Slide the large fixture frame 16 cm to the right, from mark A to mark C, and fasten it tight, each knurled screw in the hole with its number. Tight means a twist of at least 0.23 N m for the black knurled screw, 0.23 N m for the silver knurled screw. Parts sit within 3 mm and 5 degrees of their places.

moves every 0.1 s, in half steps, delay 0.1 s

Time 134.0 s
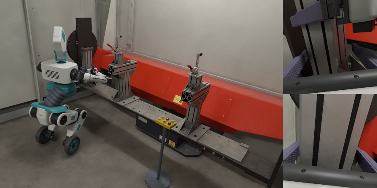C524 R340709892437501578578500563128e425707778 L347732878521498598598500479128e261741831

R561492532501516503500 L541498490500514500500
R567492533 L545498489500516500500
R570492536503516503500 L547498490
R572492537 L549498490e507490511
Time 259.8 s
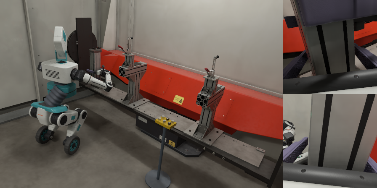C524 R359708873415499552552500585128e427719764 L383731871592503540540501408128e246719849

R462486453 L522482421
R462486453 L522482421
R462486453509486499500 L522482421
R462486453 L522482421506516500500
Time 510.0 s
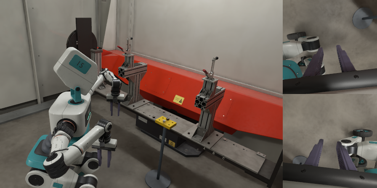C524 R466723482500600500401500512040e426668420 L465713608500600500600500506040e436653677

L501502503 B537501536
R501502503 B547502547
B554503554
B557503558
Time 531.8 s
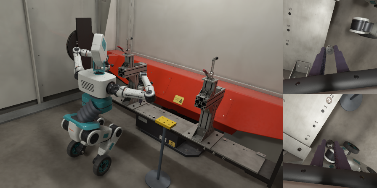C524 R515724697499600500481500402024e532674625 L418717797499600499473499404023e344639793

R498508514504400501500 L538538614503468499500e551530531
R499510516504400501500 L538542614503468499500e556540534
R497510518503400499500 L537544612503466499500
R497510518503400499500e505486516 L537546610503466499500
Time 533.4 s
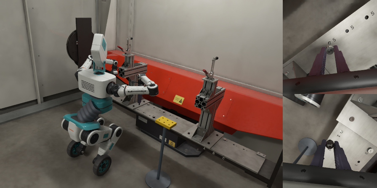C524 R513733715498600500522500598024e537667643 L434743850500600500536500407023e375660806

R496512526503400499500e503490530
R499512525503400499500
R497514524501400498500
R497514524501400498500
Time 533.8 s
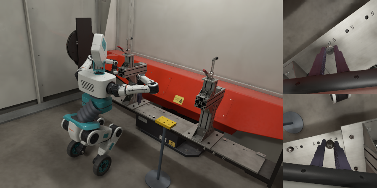C524 R512736720498600500447499584024e538666650 L434743850500600500536500407023e375660806

R497516524501400498500e504502528
R497518522503400499500e502504526
R497520516503400499500e501504517
R499520510501406498500
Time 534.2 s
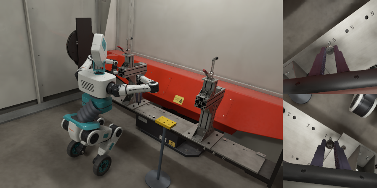C524 R511740726500600500403500523024e539667656 L434743850500600500536500407023e375660806

R500510506500442500500
R499502502
hold
hold
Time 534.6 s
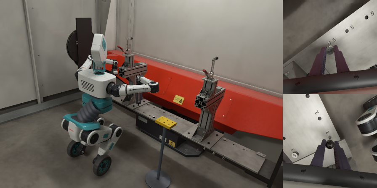C524 R511743727500600500402500478024e540668658 L434743850500600500536500407023e375660806

hold
R500516500 L501516503
R502530501 L501530503
R502534501 L501536503
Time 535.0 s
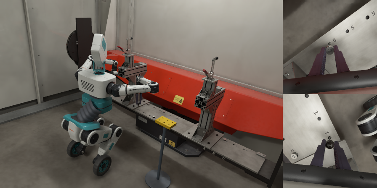C524 R511745727500600500402500479024e540669658 L434745850500600500536500407023e375661807

R500530500 L501530503
R500524500 L500524500
R500518500 L500518500
R500512500 L500512500
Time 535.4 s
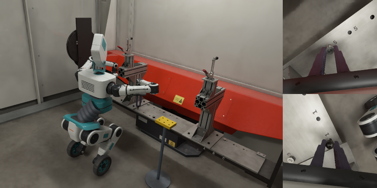C524 R511752727500600500402500479024e540672659 L435752850500600500536500407023e376665807

R500510500 L500510500
R500508500 L500508500
R500508500 L500508500
R500506500 L500506500
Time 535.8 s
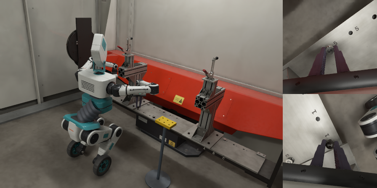C524 R511754727500600500402500479024e540673659 L435754851500600500536500407023e376666808

R500506500 L500504500
L500502500
hold
R500498500500498500500 L500500500
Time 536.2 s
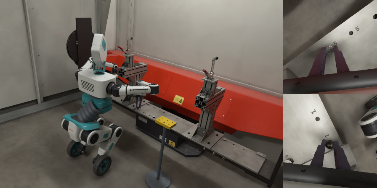C524 R511755727500600500402500479024e540673659 L435755850500600500536500407023e376667808

hold
R500500500
hold
L500500500
R500506500 L500506500
R500512500 L500512500
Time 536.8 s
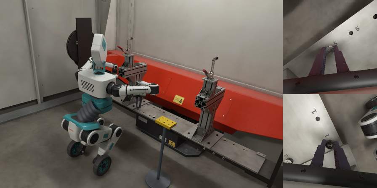C524 R511755727500600500402500478024e540673659 L435755850500600500536500407023e376667808

R500512500 L500512500e506500500
R500508500500508500500 L500508500500508500500
R500506500500550500500e499496502 L500504500500550500500
R500502500501594498500 L500504500500594500500
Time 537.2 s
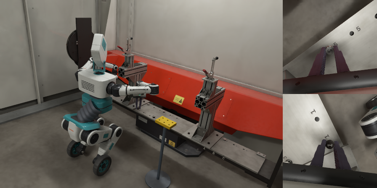C524 R511757727500600500402500480024e540674660 L435757850500600500533500406023e377667808

R502502501500614500500 L502502501500612500500
R502502501500616500500 L502502501500616500500
R502502501500616500500e499496502 L502502501500616500500
R502502501500616500500 L500502500500616500500
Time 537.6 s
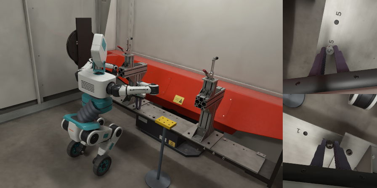C524 R511757727500600500418500557024e540674660 L434758850500600500456500410023e376671809

R502502501501616498500 L500502500500618500500
R502502501501618498500 L500502500500618500500
R503502499500618500500e500498500 L500502500500616500500e497508501
R503502499500616500500 L500502500500616500500
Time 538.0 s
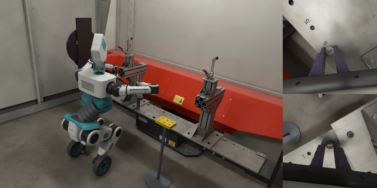C524 R511758727500600500493500600024e540674660 L435758850500600500402500479023e374673809

R503502499500616500500 L500502500500616500500
R503502499500616500500e500500500 L500502500500616500500e500504500
R503502499500616500500 L499502502500616500500
R503502499498618499500 L499502502500616500500
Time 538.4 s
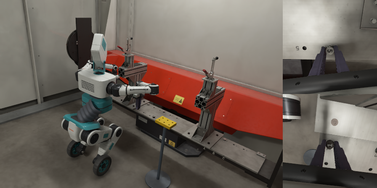C524 R511758728500600500574500568024e540674660 L435758850500600500422500563023e373675809

R503502497498618499500e500498500 L499502502500616500500e499508502
R501502496500616500500 L499502502500616500500
R501502496500616500500 L499502502502616501500
R501502496498616499500e499498502 L499502502502616501500e499504502
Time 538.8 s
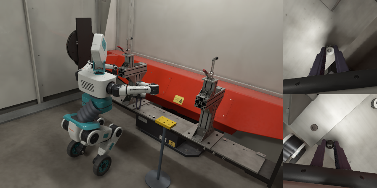C524 R511758728500600501599500484024e540674660 L435758850500600500501500600023e373676809

R501502498497616501500 L499502502500616500500
R501502498499616502500 L499502502500616500500e502504501
R499502497500616500500 L499502502502618501500
R499502497500616500500e500500500 L499502502502618501500
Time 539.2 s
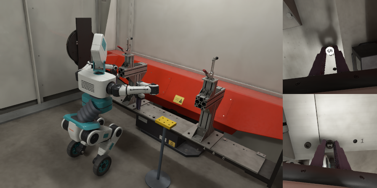C524 R511758728500600500550500413024e540674660 L435758850500600499579500562023e373678810

R499502497500616500500 L499502502500616500500
R498502499500616500500e499496502 L499502502500616500500e500502500
R498502499499618502500 L501502503500616500500
R500502500499608502500 L501502503500608500500
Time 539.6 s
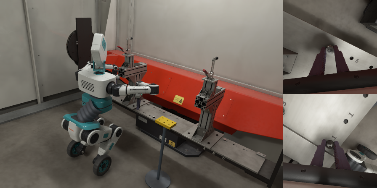C524 R511758727500600500463500407024e540674660 L434758850500600499597500477023e373678810

R500502500500566500500 L501502503503566499500
R500502500500522500500 L501502503503522499500
hold
R500502500500500500500 L501500503500500500500
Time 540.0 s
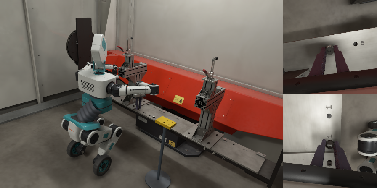C524 R511758727500600500421500438024e540674660 L434758850500600500573500431023e372680810

hold
hold
R500502500500500500510 L501502503501500498510
R500502500500500500506 L501502503501500498507
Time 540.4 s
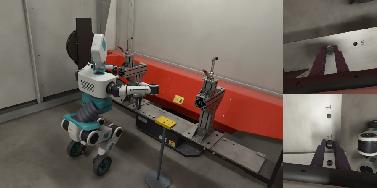C524 R511758727500600500421500438024e540674660 L434758850500600499572500431023e373680810

hold
L500500500500498500500
R499498502500490500500 L500498500500490500500
R499492502500450500500 L500492500500450500500e502490501
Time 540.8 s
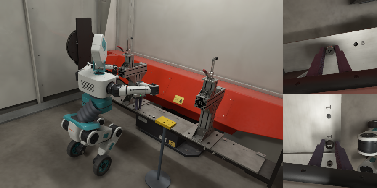C524 R511758727500600500422500438030e540674660 L434758850500600500573500432030e372680810

R502488501500406500500 L501486498500406500500e502486501
R500488500500386500500 L503486499500388500500e501484498
R500488500500384500500 L500490500500384500500e500492500
R500492500500384500500 L500492500500384500500e502494501
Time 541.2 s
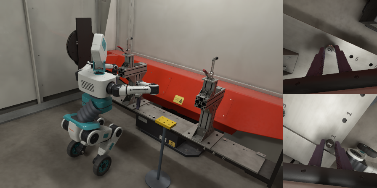C524 R511756727500600500481500402030e540673660 L435756850500600500600500495030e373677810

R500498500500384500500 L498500499500384500500e502494501
R500500500500384500500 L500502500500384500500
R500500500500384500500e499500502 L500498500500384500500
R500502500500384500500 L500500500500382500500e504490499
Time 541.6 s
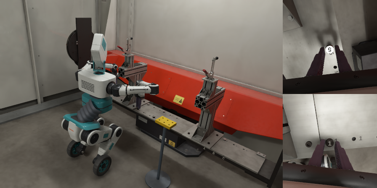C524 R511755727500600500565500424030e540673660 L435755850500600500566500575030e372676810

R500500500500384500500 L500500500500382500500
R500500500500384500500e501500498 L500500500500384500500
R500500500500384500500 L500500500498384499500
R502500501500384500500 L500500500498384499500e504494499
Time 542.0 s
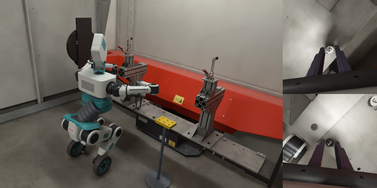C524 R511755727500600500600500503030e540673660 L434755850500600500482500598030e373675809

R500500500500384500500e500500500 L501502498500384500500
R500500500500384500500 L501500498500384500500
R500500500500382500500 L500498500500384500500
R500500500499384502500e498494499 L499500502500384500500
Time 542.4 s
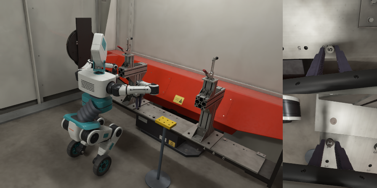C524 R511755727500600500560499580030e540674659 L435755850500600500412500547030e373673809

R500500500498384499500 L500500500500384500500e505490497
R500502500500384500500 L500502500500384500500
R500506500500384500500 L502504501500384500500
R500508500500384500500 L498510499498384499500e503496499
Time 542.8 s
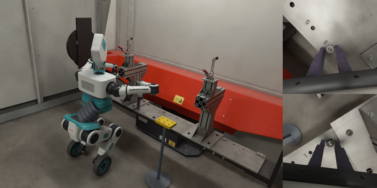C524 R511755727500600500475500597030e540673659 L435755850500600500408500461030e374672809

R500508500500384500500 L498510499501384498500e501488498
R500510500500384500500 L502508501501384498500
R500510500500384500500 L500508500500384500500
R500504500500384500500e499498502 L500504500500384500500e506494500
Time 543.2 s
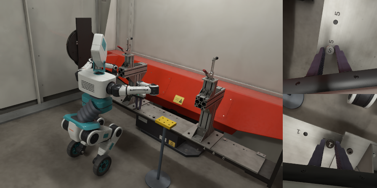C524 R511757727500600500409500540030e540675660 L434757850500600500474500404030e375671809

R500500500501400498484 L503500499500400500484
R500500500501482498500 L500500500500484500500
R500502500500570500500 L498502499500572500500e496504501
R500500500500610500500 L498500499500610500500
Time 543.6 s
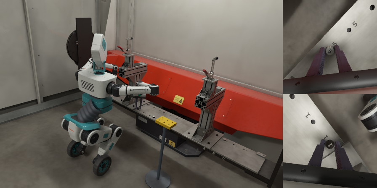C524 R511758727500600500400500505030e540675660 L435758850500600500509500400030e376670809

R500500500500616500500e499496502 L500500500500616500500
R502500501500616500500 L500500500500616500500
R502500501500616500500 L500500500500616500500e499506502
R503500499500618500500 L500500500500616500500
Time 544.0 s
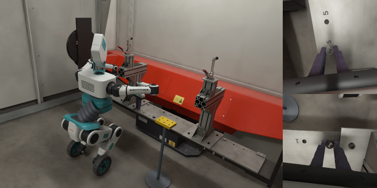C524 R511758727500600500441500581024e540675660 L435758850500600500429500430023e374672809

R503500499500618500500 L500498500500616500500
R503500499500616500500e500496500 L499498502500616500500e500504500
R503500499500616500500 L499498502500616500500
R503500499500616500500 L499498502502616501500
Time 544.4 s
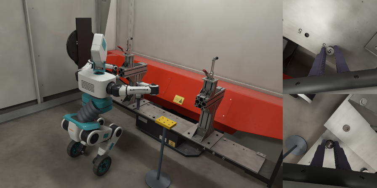C524 R511758727500600500526500596024e540675660 L435758850500600500401500512023e374674809

R503500499500616500500 L500498500502616501500e497504501
R503500499500618500500 L500498500500616500500
R503500499500618500500e499498502 L502498501500616500500
R503500499500616500500 L502498501502616501500
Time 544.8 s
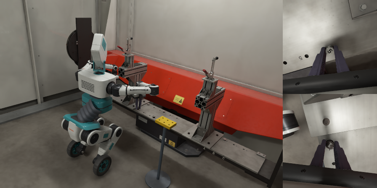C524 R511758727500600500592500539024e541675660 L434758850500600500447500585023e373675809

R503500499500616500500 L502498501500618500500
R501500498500616500500e500498500 L500498500500618500500e501502498
R501500498500616500500 L500498500501616498500
R501500498500616500500 L502498501500616500500
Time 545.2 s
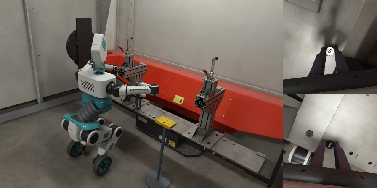C524 R511758727500600500588500453024e541675660 L434758850500600500534500594023e373676809

R501500498500618500500 L502498501502616501500e500502500
R501500498500618500500 L500498500501616498500
R501500498500616500500e500498500 L500498500501616498500
R501498498500616500500 L500498500500616500500
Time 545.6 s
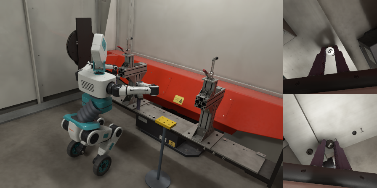C524 R511758727500600500518500402024e541676660 L434758850500600500595500532023e373678810

R501498498500616500500e500496500 L500498500500616500500
R500498500500616500500 L500498500500618500500
R500498500500608500500 L500498500500610500500e498502499
R500498500500566500500 L500498500500566500500
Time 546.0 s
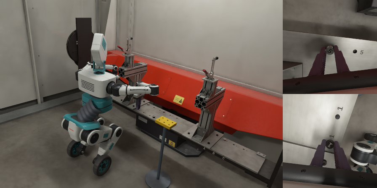C524 R511758727500600500435500424024e541675660 L435758850500600500584500446023e373679810

R500498500500522500500 L500498500500522500500
R501498498500504500500
hold
hold
hold
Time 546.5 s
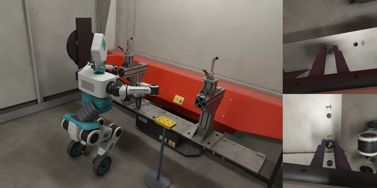C524 R511758727500600500421500438024e541676660 L435758850500600500572500431023e373679810

hold
L500496500
hold
hold
R500498500500500500510 L500496500500500500510
R500498500500500500506 L500496500500500500506
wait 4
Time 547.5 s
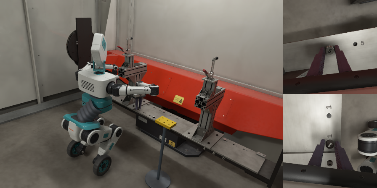C524 R511758727500600500421500438030e541675660 L435758850500600500572500431029e373679810

R500498500500472500500 L500498500500472500500
R500492500500426500500e498492499 L500492500500426500500e498490499
R500488500500394500500e498490499 L500488500500394500500e498488499
R500486500500384500500e499494497 L500488500500384500500e500490500
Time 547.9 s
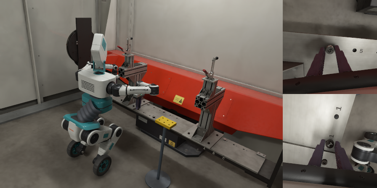C524 R511757727500600500449500414030e541675660 L435757851500600500593500463029e373678810

R500492500500384500500e500498500 L500492500500384500500e501490498
R500496500500384500500 L500496500500384500500e501490498
R500498500500384500500 L500500500500384500500
R500500500500384500500e500496500 L500500500500384500500
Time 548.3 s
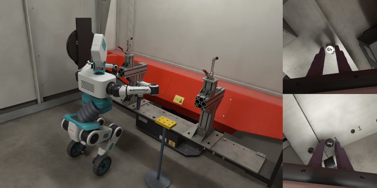C524 R511755727500600500536500407030e540674660 L435755850500600500587500549029e373676809

R500500500500384500500 L500500500500384500500
R500500500500384500500 L500500500500384500500
R500502500500384500500 L500500500500384500500e501492498
R500500500500384500500 L500500500500384500500
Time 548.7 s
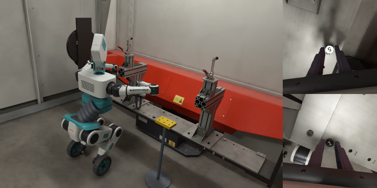C524 R511755727500600500595500470030e540674660 L435755850500600500516500599029e373676809

R500500500500384500500e500496500 L500500500498384499500
R500500500500384500500 L500500500498384499500
R500500500500382500500 L500498500500384500500e503492499
R500500500499382502500 L501500498500384500500
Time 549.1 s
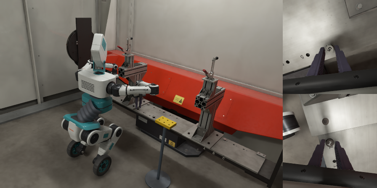C524 R511755727501600500583500556030e540674660 L435755851500600500433500574029e373674809

R500500500499384502500e500498500 L500500500500384500500e503492499
R500500500500384500500 L498500499500382500500
R500502500500384500500 L500502500500382500500e503494499
R500504500500384500500 L500506500500384500500
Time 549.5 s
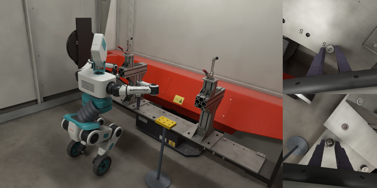C524 R511755727500600500507500600030e540674659 L435755850500600500400500493029e374672809

R500506500500384500500 L500506500500384500500e505490497
R500508500500384500500 L500508500501384498500
R500508500500384500500e499498502 L502508501501384498500
R500508500500384500500e499494504 L498510499498384499500
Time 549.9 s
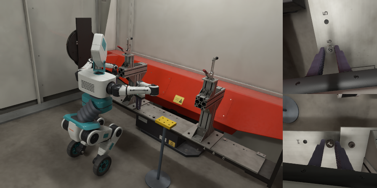C524 R511757727500600500427500568030e541676659 L435757850500600500443500418029e375671809

R500506500500384500500 L500506500500384500500
R500504500500384500500 L502502501500384500500e508484496
R500502500500438500484 L500500500500438500484
R500500500500532500500 L500498500500532500500
